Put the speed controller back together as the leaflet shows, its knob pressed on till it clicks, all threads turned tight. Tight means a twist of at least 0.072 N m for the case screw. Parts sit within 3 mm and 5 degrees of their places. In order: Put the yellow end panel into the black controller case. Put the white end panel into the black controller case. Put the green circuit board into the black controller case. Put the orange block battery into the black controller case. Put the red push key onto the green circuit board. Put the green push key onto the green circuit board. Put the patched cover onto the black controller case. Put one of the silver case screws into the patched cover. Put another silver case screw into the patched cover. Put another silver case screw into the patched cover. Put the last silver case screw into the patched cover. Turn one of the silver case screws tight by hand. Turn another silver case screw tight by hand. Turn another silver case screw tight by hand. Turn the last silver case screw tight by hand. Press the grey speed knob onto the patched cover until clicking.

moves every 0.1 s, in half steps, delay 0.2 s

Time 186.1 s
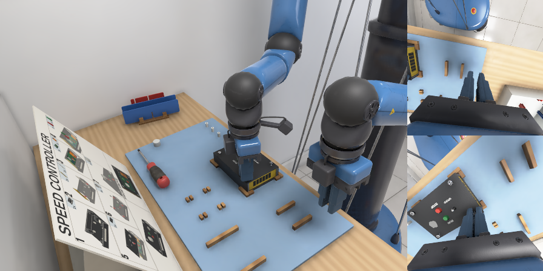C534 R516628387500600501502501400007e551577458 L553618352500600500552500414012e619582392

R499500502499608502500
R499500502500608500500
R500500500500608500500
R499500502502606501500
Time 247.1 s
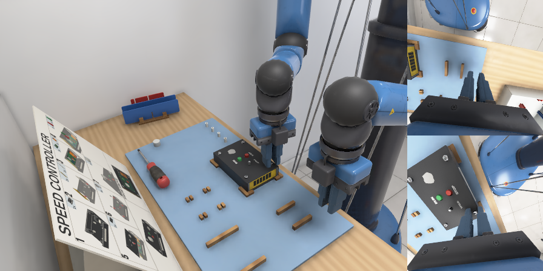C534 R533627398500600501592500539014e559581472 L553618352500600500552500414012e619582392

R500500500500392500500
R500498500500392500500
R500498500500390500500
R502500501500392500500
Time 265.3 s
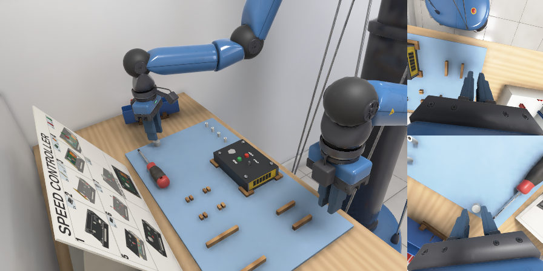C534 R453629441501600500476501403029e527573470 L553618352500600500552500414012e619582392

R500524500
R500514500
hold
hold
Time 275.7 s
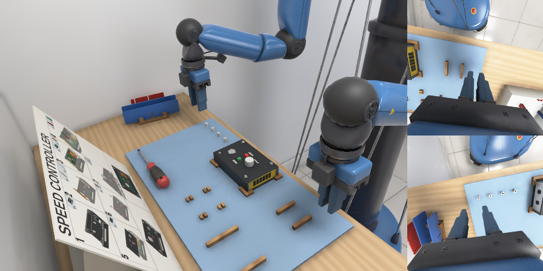C534 R488619461500600500552500414033e561582484 L553618352500600500552500414012e619582392

hold
hold
hold
hold
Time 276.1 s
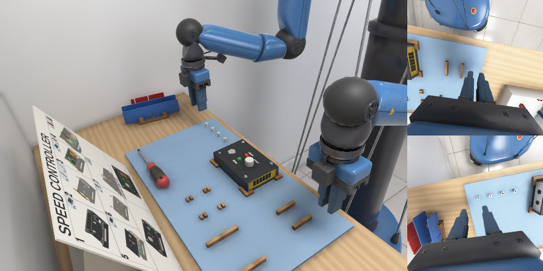C534 R488619461500600500552500414033e561582484 L553618352500600500552500414012e619582392

done
